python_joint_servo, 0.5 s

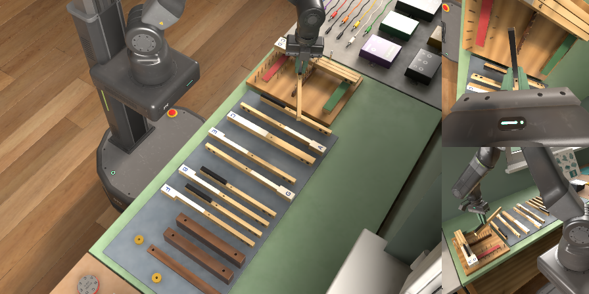R joints -36 38 88 -2 54 -83, 495 232 140, 1 -2 -100, 86 50 0, 10. Torso joints 405. Base. Camera 918 -766 1258, -33 45 -83, 81 59 -1
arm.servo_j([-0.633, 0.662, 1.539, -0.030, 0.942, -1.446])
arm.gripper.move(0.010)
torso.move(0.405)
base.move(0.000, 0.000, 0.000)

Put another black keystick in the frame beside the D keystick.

arm.servo_j([-0.738, 0.681, 1.503, -0.028, 0.941, -1.992])
arm.gripper.move(0.000)
